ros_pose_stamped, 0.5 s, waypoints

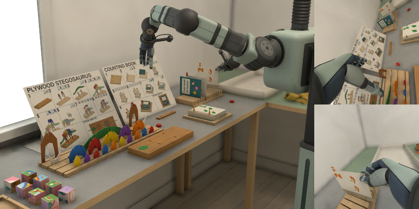R 775 -293 176, 84 20 -50, 24 -97 1, 0, tips 13 35 104, 19 45 105, 5 45 105, -8 34 50. L 530 372 325, 0 0 -100, -91 41 1, 81, tips 13 10 103, 18 -89 104, 3 -89 105, -11 -90 102. Base. Camera -914 1408 694, 76 -57 -30, -60 -80 0
right_pose: {position: {x: 0.7747, y: -0.2929, z: 0.1758}, orientation: {x: -0.860, y: -0.107, z: -0.496, w: 0.057}}
right_gripper: {position: 0.0000}
right_thumb: {thumb_x: 0.0126, thumb_y: 0.0350, thumb_z: 0.1040}
right_index: {index_x: 0.0194, index_y: 0.0452, index_z: 0.1050}
right_middle: {middle_x: 0.0049, middle_y: 0.0449, middle_z: 0.1045}
right_ring: {ring_x: -0.0082, ring_y: 0.0339, ring_z: 0.0495}
left_pose: {position: {x: 0.5302, y: 0.3721, z: 0.3251}, orientation: {x: 0.544, y: -0.839, z: -0.003, w: 0.001}}
left_gripper: {position: 0.0806}
left_thumb: {thumb_x: 0.0126, thumb_y: 0.0103, thumb_z: 0.1033}
left_index: {index_x: 0.0177, index_y: -0.0890, index_z: 0.1043}
left_middle: {middle_x: 0.0034, middle_y: -0.0895, middle_z: 0.1053}
left_ring: {ring_x: -0.0106, ring_y: -0.0901, ring_z: 0.1021}
base: {forward: 0.0000, left: 0.0000, turn_left: 0.000}

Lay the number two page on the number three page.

right_pose: {position: {x: 0.7748, y: -0.2926, z: 0.1880}, orientation: {x: -0.860, y: -0.107, z: -0.495, w: 0.057}}
right_thumb: {thumb_x: 0.0146, thumb_y: 0.0506, thumb_z: 0.0970}
right_index: {index_x: 0.0181, index_y: 0.0378, index_z: 0.1018}
right_middle: {middle_x: 0.0046, middle_y: 0.0385, middle_z: 0.1014}
right_ring: {ring_x: -0.0082, ring_y: 0.0344, ring_z: 0.0480}
left_pose: {position: {x: 0.5304, y: 0.3724, z: 0.3248}, orientation: {x: 0.543, y: -0.839, z: 0.001, w: -0.001}}
base: {forward: 0.0001, left: 0.0000, turn_left: -0.001}
